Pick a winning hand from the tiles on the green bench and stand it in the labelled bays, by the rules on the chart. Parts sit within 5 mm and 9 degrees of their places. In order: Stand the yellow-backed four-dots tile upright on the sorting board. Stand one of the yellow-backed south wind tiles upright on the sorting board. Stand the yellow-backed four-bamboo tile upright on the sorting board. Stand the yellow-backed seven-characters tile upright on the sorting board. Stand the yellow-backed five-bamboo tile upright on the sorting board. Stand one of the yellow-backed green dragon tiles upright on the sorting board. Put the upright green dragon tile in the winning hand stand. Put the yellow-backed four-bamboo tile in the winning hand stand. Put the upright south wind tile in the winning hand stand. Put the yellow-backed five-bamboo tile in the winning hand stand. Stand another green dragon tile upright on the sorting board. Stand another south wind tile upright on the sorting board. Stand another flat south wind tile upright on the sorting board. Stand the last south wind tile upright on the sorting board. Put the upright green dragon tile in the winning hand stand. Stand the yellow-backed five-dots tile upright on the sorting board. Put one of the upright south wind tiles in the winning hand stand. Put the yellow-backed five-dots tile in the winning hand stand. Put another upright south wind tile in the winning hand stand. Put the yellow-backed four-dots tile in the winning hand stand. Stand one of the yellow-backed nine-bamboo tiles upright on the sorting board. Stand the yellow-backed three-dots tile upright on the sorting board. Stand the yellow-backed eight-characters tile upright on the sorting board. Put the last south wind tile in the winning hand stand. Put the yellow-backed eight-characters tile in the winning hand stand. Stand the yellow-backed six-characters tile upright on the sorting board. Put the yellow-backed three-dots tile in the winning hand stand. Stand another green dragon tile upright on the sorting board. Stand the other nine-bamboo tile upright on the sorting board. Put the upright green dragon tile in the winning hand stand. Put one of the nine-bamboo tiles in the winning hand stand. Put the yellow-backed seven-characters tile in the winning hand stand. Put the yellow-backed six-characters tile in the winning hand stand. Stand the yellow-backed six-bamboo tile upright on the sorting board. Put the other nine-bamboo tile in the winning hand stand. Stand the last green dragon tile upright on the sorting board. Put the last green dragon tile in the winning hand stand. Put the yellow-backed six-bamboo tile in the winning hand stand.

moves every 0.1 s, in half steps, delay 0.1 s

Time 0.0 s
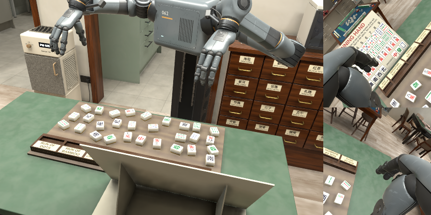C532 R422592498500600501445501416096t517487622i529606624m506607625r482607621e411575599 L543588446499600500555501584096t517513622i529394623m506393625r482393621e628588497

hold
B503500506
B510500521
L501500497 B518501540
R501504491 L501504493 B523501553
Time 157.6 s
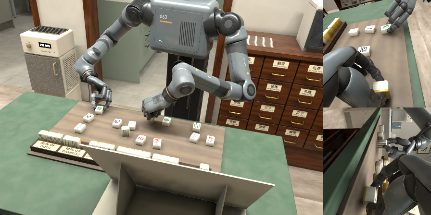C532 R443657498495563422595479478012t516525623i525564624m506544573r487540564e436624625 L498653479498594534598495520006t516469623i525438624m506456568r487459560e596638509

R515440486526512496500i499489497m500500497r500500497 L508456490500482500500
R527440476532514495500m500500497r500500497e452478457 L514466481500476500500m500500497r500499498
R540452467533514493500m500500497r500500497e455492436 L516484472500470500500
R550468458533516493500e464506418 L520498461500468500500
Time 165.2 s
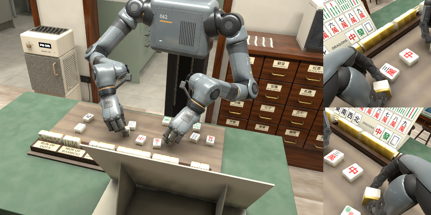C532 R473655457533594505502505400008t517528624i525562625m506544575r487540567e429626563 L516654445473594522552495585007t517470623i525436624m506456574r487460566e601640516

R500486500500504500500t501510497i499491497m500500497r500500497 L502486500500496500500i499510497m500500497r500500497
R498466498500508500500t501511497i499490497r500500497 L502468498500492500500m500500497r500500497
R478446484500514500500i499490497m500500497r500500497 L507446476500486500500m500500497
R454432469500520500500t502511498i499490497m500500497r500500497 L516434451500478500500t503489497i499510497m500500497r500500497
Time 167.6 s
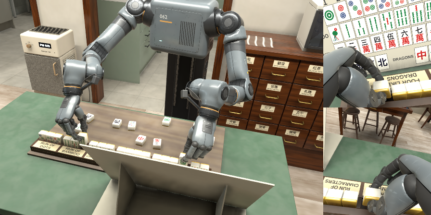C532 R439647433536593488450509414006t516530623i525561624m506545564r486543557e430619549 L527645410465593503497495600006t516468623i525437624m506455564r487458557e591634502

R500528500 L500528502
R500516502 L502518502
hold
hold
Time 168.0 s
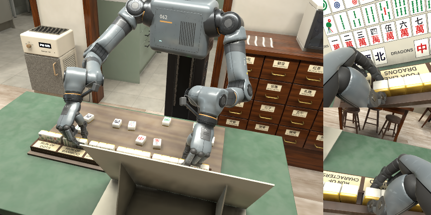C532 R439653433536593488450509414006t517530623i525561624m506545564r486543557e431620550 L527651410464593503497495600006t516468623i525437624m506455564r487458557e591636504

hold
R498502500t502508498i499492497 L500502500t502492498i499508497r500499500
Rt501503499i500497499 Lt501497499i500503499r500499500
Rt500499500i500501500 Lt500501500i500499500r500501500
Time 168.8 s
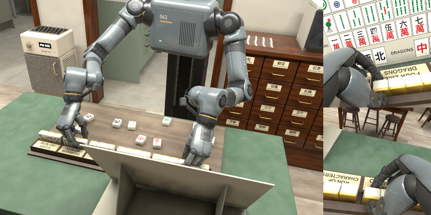C532 R439653433536593488450509414010t517528623i525564624m506545564r486543557e431620550 L527651410465593504497495600009t516471623i525435624m506455564r487458557e591636504

R500474500500496502500t500489500i501511500m500499505r500499505 L500462500500506498500t500513501i501488501m500501505r500501505
R498460511501492504500t500485500i501515500m500500506r500499505 L507442505499508496500t500516501i501486501m500502507r500502506
R495448524502488508500m500500506r500499505 L514428509499512494500m500501507r500502506
R488442537502484510500i501507500m500500506r500499505 L523434513496516491500m500500506r500500505
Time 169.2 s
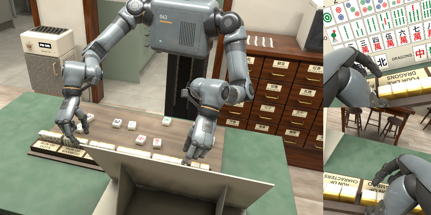C532 R438646435534594491454508412029t517515623i526577625m506544569r487541561e429618550 L528642411467594504501496600029t516485624i526422625m506457570r487460562e592634501

R482444551501478512500r500499504 L531452518495522489500
R477456564501474516500 L540474522497526486500t501501500
R474468577502470518500m500500501r500500502 L547490527495528485500m500500501r500500501
R472482588502468518500m500500501r500500501 L554498531493530485500
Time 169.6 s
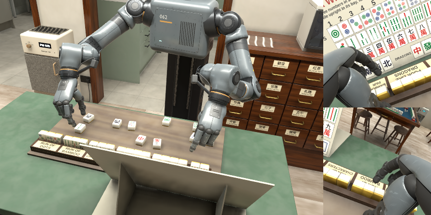C532 R434635447524597496468504405035t517511623i527581625m506544574r487540566e422615557 L536633415477597506518498598035t517489624i527419625m506456574r487460566e597631499

R469494595500468518500 L559498534493532485500
R468498597498468517500 L559498536493532485500
R467500595498470517500 L557498535491530488500
R471502584497472515500e480474588 L550500530492526490500
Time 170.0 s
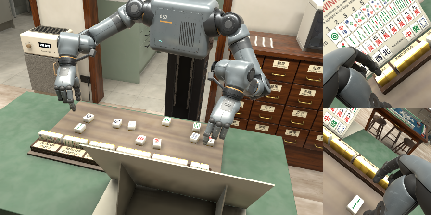C532 R426634468511599498491499400035t517511623i527581625m506544575r487540567e414613576 L549633422489599503541502591035t517489624i527419625m506456575r487460566e609630505

R476504571499476513500 L542504526494522489500
R480510558498482511500 L535508519494518491500
R485512544499486506500 L528512514495514495500
R490510529499490504500 L517510511497508497500
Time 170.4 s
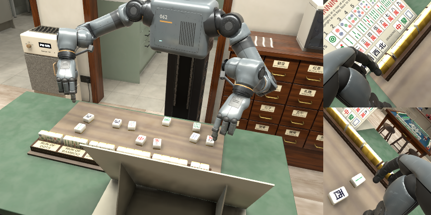C532 R421635483502600497508497400035t517511623i527581625m506544575r487540567e412608594 L558634427496600498555503583035t517489624i527419625m506456575r487460566e618629512

R494506518500494502500 L510506506500504498500
R495504507500498502500 L506504501
L502502500
R500500500 L500500500500500500500
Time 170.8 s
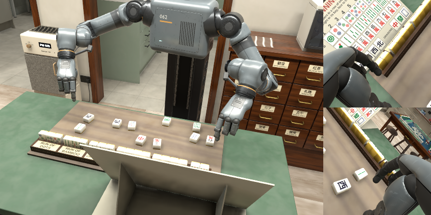C532 R420636486500600496512497401035t517511623i527581625m506544575r487540567e412607599 L560635429497600498558503581035t517489624i527419625m506456575r487460566e620629515

hold
hold
hold
hold
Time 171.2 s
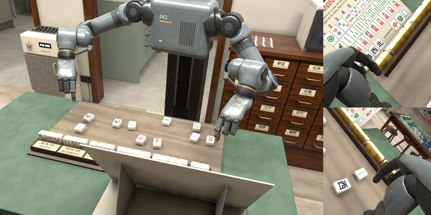C532 R420636486500600497512497401035t517511623i527581625m506544575r487540567e412607599 L560635429497600498558503581035t517489624i527419625m506456575r487460566e620629515

hold
hold
hold
hold
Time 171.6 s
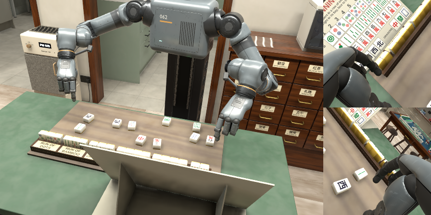C532 R420636486500600497512497401035t517511623i527581625m506544575r487540567e412607599 L560635429497600498558503581035t517489624i527419625m506456575r487460566e620629515

done
